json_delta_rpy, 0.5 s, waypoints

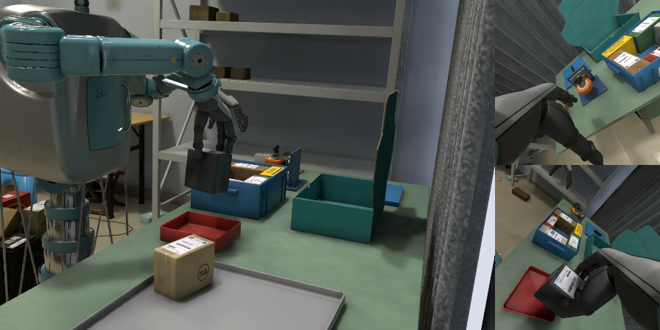R 485 -198 1011, -6 -8 -100, 44 90 -10, 52, tips 15 13 124, 21 80 125, 4 80 125. L 361 414 972, 0 0 -100, -100 0 0, 96, tips 15 12 123, 21 -106 124, 4 -106 125. Base. Camera 779 -1197 1229, -20 95 -23, 97 22 5

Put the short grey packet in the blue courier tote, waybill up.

{"right": {"position": {"x": -3.2, "y": 185.0, "z": -0.7}, "rotation": {"roll": -1.9, "pitch": 1.5, "yaw": 10.7}, "grip": 0.39, "thumb": {"thumb_x": 0.4, "thumb_y": 13.7, "thumb_z": -1.7}, "index": {"index_x": -0.7, "index_y": -8.0, "index_z": -1.1}, "middle": {"middle_x": 0.2, "middle_y": -5.9, "middle_z": -1.0}}, "left": {"position": {"x": -0.2, "y": 0.1, "z": -0.1}, "rotation": {"roll": -0.1, "pitch": 0.0, "yaw": 0.0}}}
